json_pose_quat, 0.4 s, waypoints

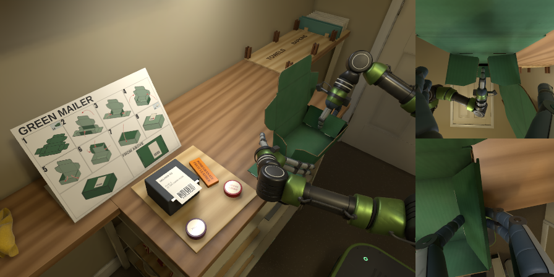R 541 -120 46, 6 -11 -99, -6 -99 10, 32, tips 0 -44 145, 12 5 146, -12 5 145. L 561 150 60, -3 -92 -40, 99 -7 9, 126, tips 0 98 131, 12 -96 133, -12 -95 134. Base. Camera 317 808 720, 49 -54 -68, -74 -68 1
{"right": {"position": [0.541, -0.120, 0.046], "rotation": [0.053, 0.998, -0.031, 0.032], "gripper": 0.032, "thumb": [0.000, -0.044, 0.145], "index": [0.012, 0.005, 0.146], "middle": [-0.012, 0.005, 0.145]}, "left": {"position": [0.561, 0.150, 0.060], "rotation": [0.399, 0.630, 0.551, -0.375], "gripper": 0.126, "thumb": [0.000, 0.098, 0.131], "index": [0.012, -0.096, 0.133], "middle": [-0.012, -0.095, 0.134]}, "base": [0.000, 0.000, 0.000]}

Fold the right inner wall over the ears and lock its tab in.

{"right": {"rotation": [0.055, 0.998, -0.030, 0.031], "gripper": 0.017, "thumb": [0.000, -0.026, 0.143], "index": [0.012, -0.011, 0.138], "middle": [-0.012, -0.006, 0.140]}, "left": {"position": [0.559, 0.137, 0.058], "rotation": [0.401, 0.627, 0.554, -0.373], "thumb": [0.000, 0.103, 0.127], "index": [0.012, -0.102, 0.128], "middle": [-0.012, -0.102, 0.129]}}
